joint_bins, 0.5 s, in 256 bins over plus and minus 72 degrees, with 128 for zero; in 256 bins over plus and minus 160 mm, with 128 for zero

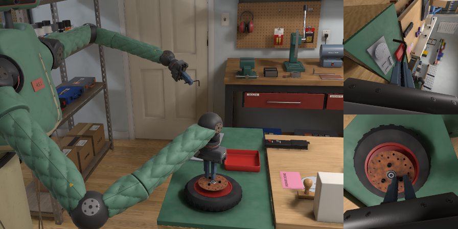R joints 45 25 -44 94 -131 109 163, 813 -130 82, 0 1 -100, -88 47 0, 15. L joints -8 91 -7 110 -42 26 23, 716 531 252, 63 -60 -48, 28 -40 87, 4. Torso joints 811. Base. Camera 798 -1341 809, -9 93 -37, 100 9 -4

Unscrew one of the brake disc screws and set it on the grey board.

128 128 128 128 127 128 129 0 128 128 128 128 128 128 128 0 128 128 128 128
